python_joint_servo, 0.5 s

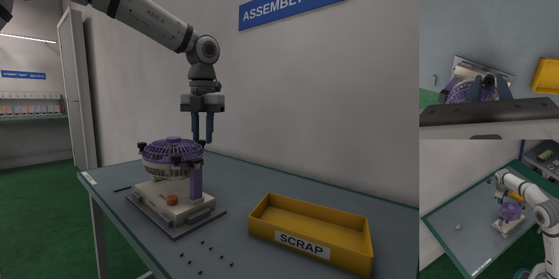R joints 29 27 86 0 67 -40, 559 -277 169, -1 0 -100, 18 -98 0, 28. Torso joints 372. Base. Camera 98 -593 275, 83 53 -19, 54 -84 1
arm.servo_j([0.506, 0.472, 1.498, -0.005, 1.176, -0.690])
arm.gripper.move(0.028)
torso.move(0.372)
base.move(0.000, 0.000, 0.000)

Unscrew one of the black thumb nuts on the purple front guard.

arm.servo_j([0.517, 0.474, 1.494, 0.001, 1.180, 0.475])
arm.gripper.move(0.026)
